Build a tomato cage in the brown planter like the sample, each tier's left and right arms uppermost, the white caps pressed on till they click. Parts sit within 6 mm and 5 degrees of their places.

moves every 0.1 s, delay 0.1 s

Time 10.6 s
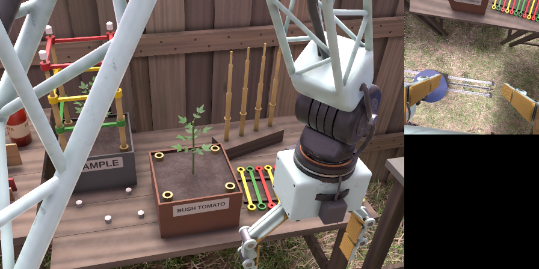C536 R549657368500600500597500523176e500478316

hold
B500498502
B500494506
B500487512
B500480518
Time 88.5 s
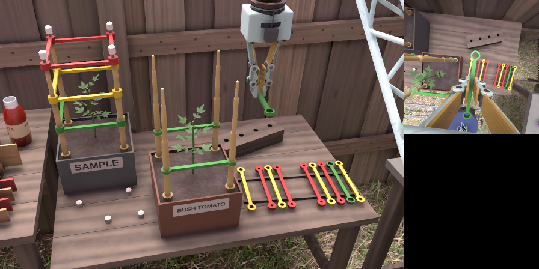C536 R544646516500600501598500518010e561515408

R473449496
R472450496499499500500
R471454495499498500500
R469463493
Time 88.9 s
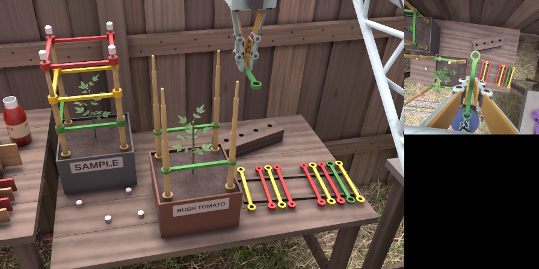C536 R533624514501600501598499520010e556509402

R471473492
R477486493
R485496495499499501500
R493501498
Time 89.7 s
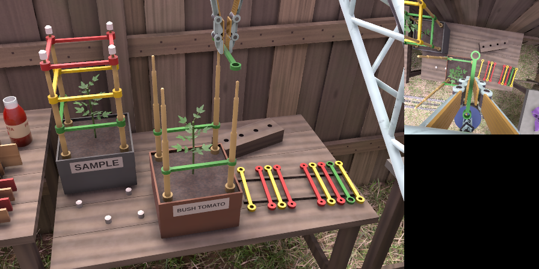C536 R519612511500600500598500522010e549507399

R503502488
R504503484
R504505486
R502511491
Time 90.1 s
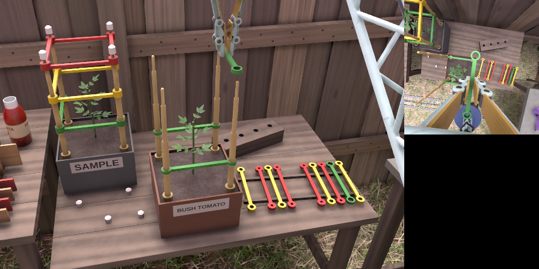C536 R520613506500600501598500522010e550502394

R501519496
R500529499
R500538500
R499545501
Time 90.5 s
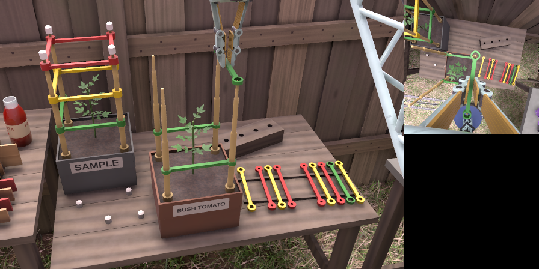C536 R520620504500600500598500522010e550503395

R500549501
R500550500
R500550500
R500549500
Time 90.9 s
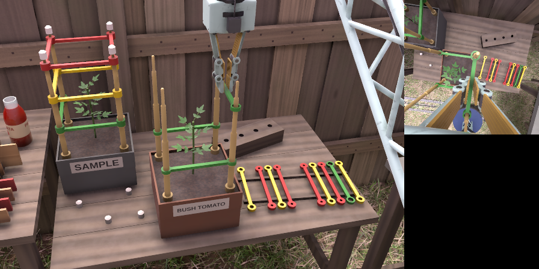C536 R520641505500600499598500522010e548510401

R500550499
R500550500
R500549500
R500544500
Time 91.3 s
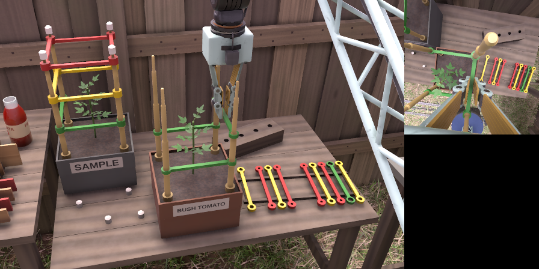C536 R520663505500600499598500522010e547518407

R500537500
R500527499
R500519500
R500508500
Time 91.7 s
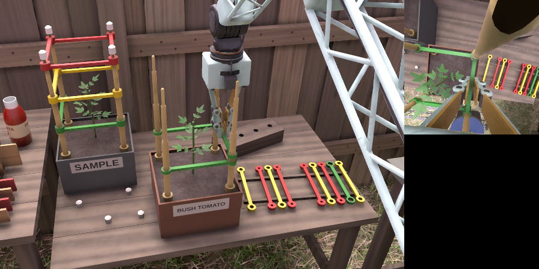C536 R520680505500600499598500522010e545527413

R500502500
hold
hold
hold
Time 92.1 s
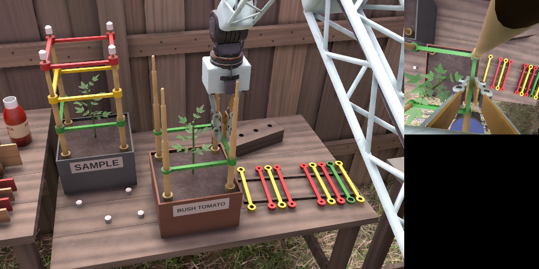C536 R520681505500600500598500522010e545527413

R500500500500500500510
hold
hold
hold
R500498500
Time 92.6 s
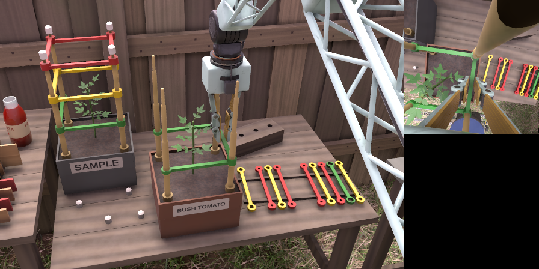C536 R520681505500600500598500522021e545527413

R500488500
R502479500
R509478501
R518485502
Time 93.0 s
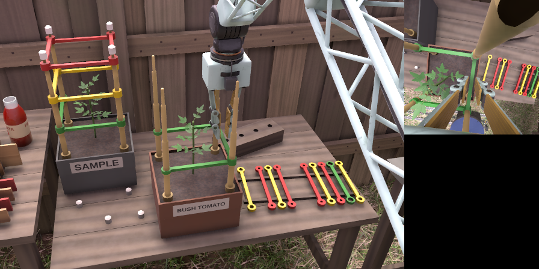C536 R520677504500600500598500522021e546525411

R531500504500501500500
R541512506
R546521509499501500500
R547523512499502500500
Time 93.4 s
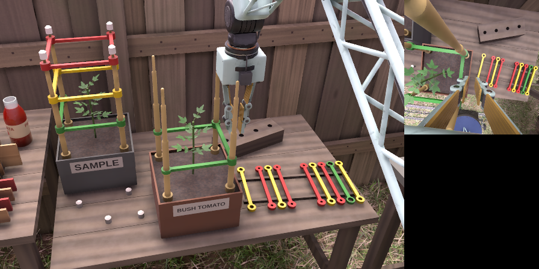C536 R532675506500600501598500521021e553522411

R546524514
R545524514501501499500
R545524513501501499500
R546525513501502499500
